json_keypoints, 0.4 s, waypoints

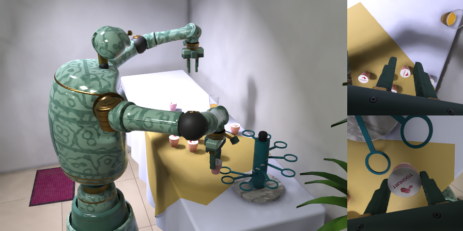R 480 -245 115, -1 0 -100, -67 -74 1, 50. L 595 382 306, 0 -1 -100, 100 -9 0, 30. Base. Camera -16 -1417 928, 24 87 -43, 96 -28 -2
{"right": {"points": [481.1, -244.6, 235.3, 503.4, -218.9, 115.0, 456.2, -271.2, 115.6]}, "left": {"points": [595.4, 383.2, 425.8, 620.4, 380.1, 305.8, 570.4, 384.5, 305.8]}, "base": [0.0, 0.0, 0.000]}

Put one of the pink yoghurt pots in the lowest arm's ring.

{"right": {"points": [533.1, -218.5, 241.1, 553.3, -191.8, 120.9, 512.4, -246.7, 121.3]}, "left": {"points": [595.3, 383.2, 425.9, 620.3, 380.0, 305.9, 570.2, 384.4, 305.9]}, "base": [-0.1, 0.0, 0.000]}
